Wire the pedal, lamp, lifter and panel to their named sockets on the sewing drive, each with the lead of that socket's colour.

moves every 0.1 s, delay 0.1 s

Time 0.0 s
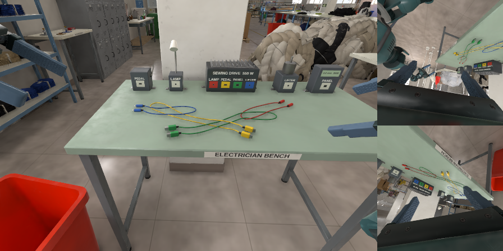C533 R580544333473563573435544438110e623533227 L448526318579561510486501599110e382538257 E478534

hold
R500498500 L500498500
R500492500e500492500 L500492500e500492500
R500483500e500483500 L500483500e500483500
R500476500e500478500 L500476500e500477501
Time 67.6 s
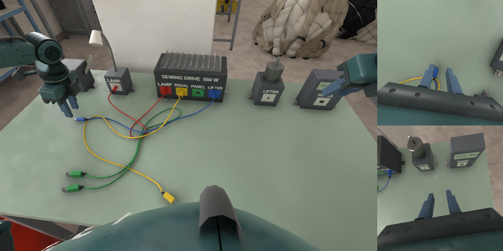C548 R590570341499587550600500502030e632544255 L404607361484599501507500600030e385531294 E507548

L501506496
L503512493
L502515494
L501513498
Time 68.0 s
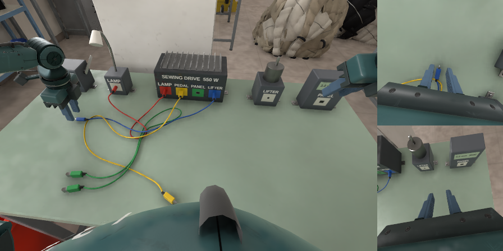C548 R590570341499587550600500502030e632544255 L405611359484599501507500600030e385533293 E507548

L500511499
L500507500
L500503500
L500501500
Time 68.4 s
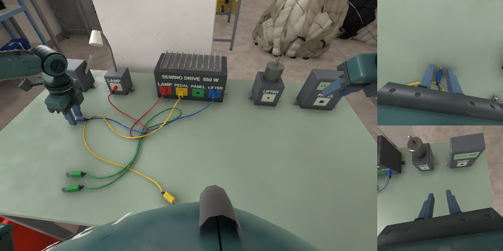C548 R590570341499587550600500502030e632544255 L405614359484599501507500600030e385534293 E507548

hold
hold
L500500500500499500470
hold
L500500500500500500500
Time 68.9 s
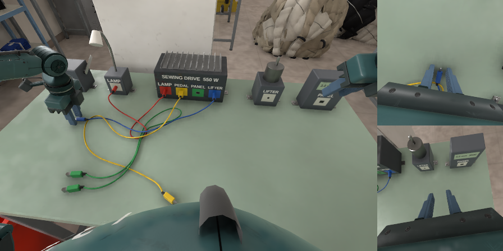C548 R590570341499587550600500502030e632544255 L405614359484599501506500600019e385534294 E507548

hold
hold
hold
L500498500
L501487500501501500500
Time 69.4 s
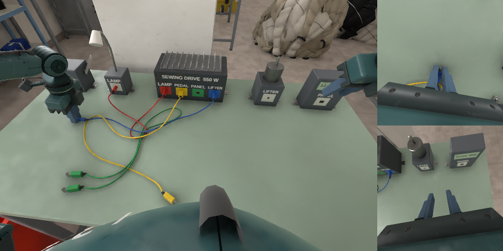C548 R590570341499587550600500502030e632544255 L405614359484599501506500600011e385534293 E507548

L504474500502502500500e496490494
L513466499505507499500e494485490
L524464498507513499500e493486488
L533468497509515499500
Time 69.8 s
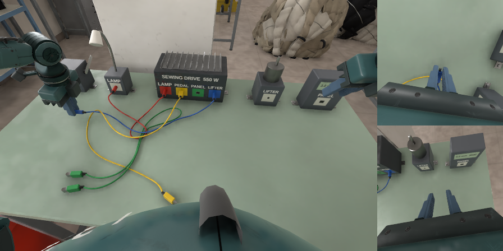C548 R590570341499587550600500502030e632544255 L410601359486599509517493598011e383529289 E507548

L540474496509515498500
L544480495509516497500
L545483495509516497500
L546485495508516496500
